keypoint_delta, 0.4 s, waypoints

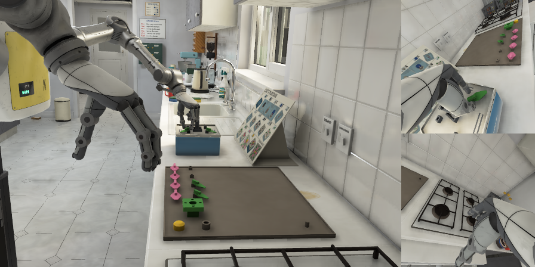R -126 177 528, 0 100 0, 97 0 -25, 104, tips 9 -10 133, 25 112 135, 6 113 135, -11 113 131. L -45 360 1491, 1 100 -8, -78 6 62, 11, tips 15 -31 134, 17 -70 135, 7 -47 80, -11 -44 71. Base. Camera 479, 1 25 97, 100 -3 0

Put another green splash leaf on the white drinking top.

R499500500t500500500i500500500m500500500 L508467445497499511493499495t500500500i500500500m500500500r500500500 B500500500
